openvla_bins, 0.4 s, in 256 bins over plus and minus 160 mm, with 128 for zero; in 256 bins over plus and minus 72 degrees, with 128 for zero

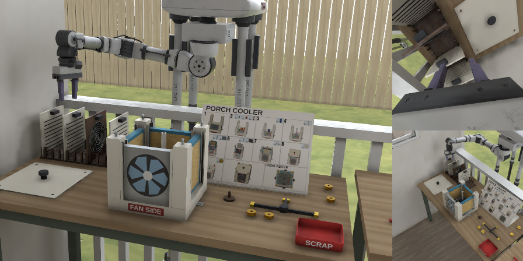R -503 -133 1739, -4 97 24, -54 18 -82, 54. Base. Camera 658, 3 -96 -29

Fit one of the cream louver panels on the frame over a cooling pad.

77 110 179 132 107 121 125 128 128 128
